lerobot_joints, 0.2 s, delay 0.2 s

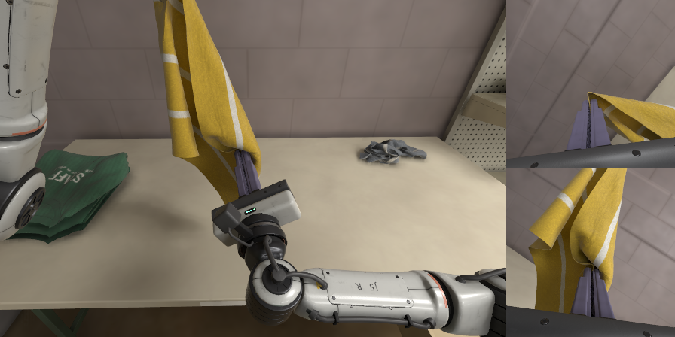R joints 60 19 -84 113 -36 -80 60, 575 21 1092, 97 17 14, 10 -90 42, 2. L joints 86 10 -33 102 8 -103 -13, 613 133 1389, 99 6 -15, -7 -68 -73, 2. Torso joints 357. Base. Head 0 34. Camera 159 0 1345, 83 0 -56, 0 -100 0
{"right_j1.pos": 59.5, "right_j2.pos": 18.9, "right_j3.pos": -84.3, "right_j4.pos": 112.7, "right_j5.pos": -35.7, "right_j6.pos": -80.0, "right_j7.pos": 59.9, "right_grip.pos": 2, "left_j1.pos": 86.4, "left_j2.pos": 10.0, "left_j3.pos": -33.0, "left_j4.pos": 102.1, "left_j5.pos": 8.4, "left_j6.pos": -102.9, "left_j7.pos": -13.2, "left_grip.pos": 2, "t1.pos": 357.2, "forward.pos": 0.0, "left.pos": 0.0, "turn_left.pos": 0.0, "pan.pos": 0.0, "tilt.pos": 33.9}

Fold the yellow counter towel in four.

{"right_j1.pos": 67.0, "right_j2.pos": 33.5, "right_j3.pos": -83.8, "right_j4.pos": 126.7, "right_j5.pos": -21.1, "right_j6.pos": -75.8, "right_j7.pos": 47.8, "right_grip.pos": 3, "left_j1.pos": 81.6, "left_j2.pos": 17.3, "left_j3.pos": -27.4, "left_j4.pos": 108.5, "left_j5.pos": 21.3, "left_j6.pos": -99.1, "left_j7.pos": -24.9, "left_grip.pos": 3, "t1.pos": 357.8, "forward.pos": 0.1, "left.pos": 0.0, "turn_left.pos": 0.0, "pan.pos": 0.0, "tilt.pos": 33.9}
